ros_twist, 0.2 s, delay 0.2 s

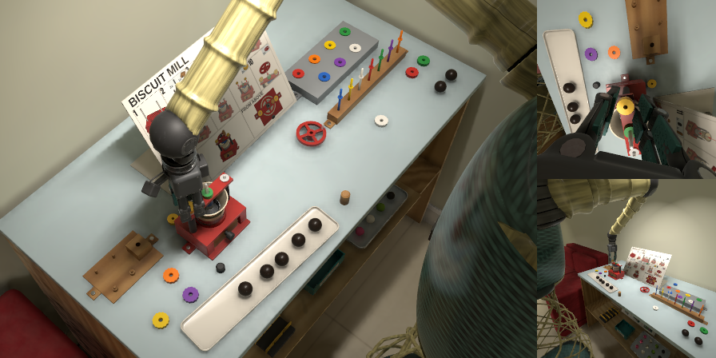R 682 86 960, 0 0 -100, 87 -50 0, 33. Base. Camera 146 552 2062, 33 -46 -83, -81 -58 0

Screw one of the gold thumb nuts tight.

twist: {linear: {x: 0.000, y: 0.000, z: 0.000}, angular: {x: -0.01, y: 0.00, z: -1.92}}
gripper: {position: 0.016}
cmd_vel: {linear: {x: 0.000, y: 0.000}, angular: {z: 0.00}}
